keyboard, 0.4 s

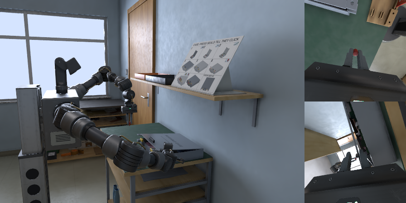R 83 501 1249, -2 10 99, -14 98 -10, 25. L -167 439 1607, 2 100 -5, -93 0 -37, 14. Base. Camera 1381, 0 17 99, 100 -1 0

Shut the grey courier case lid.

R> a2 f12 i1 q1 l2 x1 L> x5
